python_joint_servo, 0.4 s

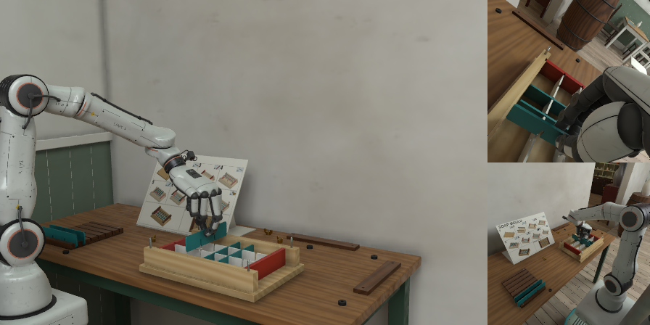R joints 15 1 116 -67 72 80, 494 -265 121, 0 -7 -100, -4 -100 7, 0, tips 22 57 176, 35 75 178, 9 76 178, -15 61 80, -31 59 72. Torso joints 400. Base. Camera -674 -1200 558, 81 56 -16, 56 -83 -2
arm.servo_j([0.264, 0.023, 2.019, -1.169, 1.261, 1.393])
arm.gripper.move(0.000)
arm.move_thumb(0.022, 0.057, 0.176)
arm.move_index(0.035, 0.075, 0.178)
arm.move_middle(0.009, 0.076, 0.178)
arm.move_ring(-0.015, 0.061, 0.080)
arm.move_little(-0.031, 0.059, 0.072)
torso.move(0.400)
base.move(0.000, 0.000, 0.000)

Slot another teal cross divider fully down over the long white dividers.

arm.servo_j([0.264, 0.033, 2.032, -1.173, 1.245, 1.418])
arm.move_thumb(0.025, 0.088, 0.163)
arm.move_index(0.030, 0.060, 0.172)
arm.move_middle(0.008, 0.062, 0.170)
arm.move_ring(-0.015, 0.060, 0.080)
